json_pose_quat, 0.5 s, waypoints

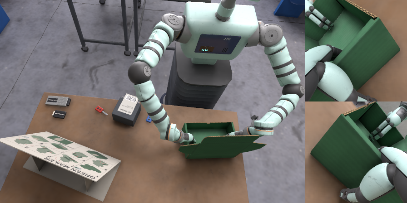R 476 -112 17, 0 6 -100, -7 100 6, 32, tips 13 17 105, 18 62 105, 4 62 105. L 460 128 21, 0 14 -99, -7 99 14, 67, tips 13 0 104, 18 -79 105, 3 -81 105. Base. Camera 849 -314 1023, -52 2 -86, -3 100 4
{"right": {"position": [0.476, -0.112, 0.017], "rotation": [0.000, 0.035, -0.999, -0.028], "gripper": 0.032, "thumb": [0.013, 0.017, 0.105], "index": [0.018, 0.062, 0.105], "middle": [0.004, 0.062, 0.105]}, "left": {"position": [0.460, 0.128, 0.021], "rotation": [0.001, -0.037, 0.997, 0.072], "gripper": 0.067, "thumb": [0.013, 0.000, 0.104], "index": [0.018, -0.079, 0.105], "middle": [0.003, -0.081, 0.105]}, "base": [0.000, 0.000, 0.000]}

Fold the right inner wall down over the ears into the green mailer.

{"right": {"position": [0.475, -0.113, 0.004], "rotation": [0.001, 0.035, -0.999, -0.036], "gripper": 0.070, "thumb": [0.013, -0.002, 0.105], "index": [0.018, 0.080, 0.105], "middle": [0.004, 0.080, 0.106]}, "left": {"position": [0.460, 0.130, 0.012], "rotation": [-0.005, -0.037, 0.995, 0.088], "gripper": 0.065, "thumb": [0.013, -0.001, 0.104], "middle": [0.003, -0.078, 0.107]}}
